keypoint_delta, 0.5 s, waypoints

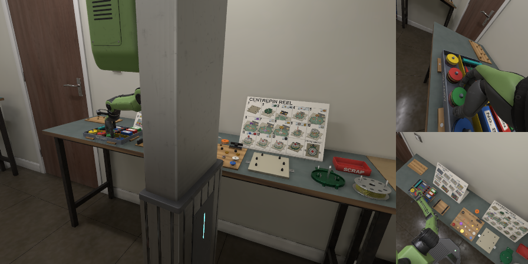R -492 423 1150, 0 100 -1, -55 1 83, 50, tips 14 14 124, 24 79 126, 6 79 126, -10 43 57. Base. Camera 455, 1 32 95, 100 -3 0

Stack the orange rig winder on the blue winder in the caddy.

R501473504505500499500500507t501498500i500502500m501502500r500498509 B500500500
